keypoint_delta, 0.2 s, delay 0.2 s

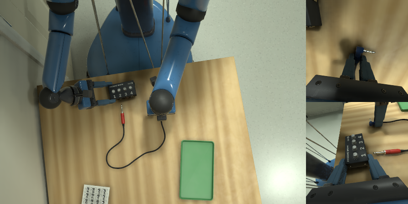R -172 1326 235, 80 58 17, 21 0 -98, 55. L 15 1341 171, 0 100 0, 100 0 7, 17. Base. Camera 1354, -1 99 15, 100 1 0

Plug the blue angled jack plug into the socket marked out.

R500497499503501491499501511 L500496500484500498518500501 B500500500
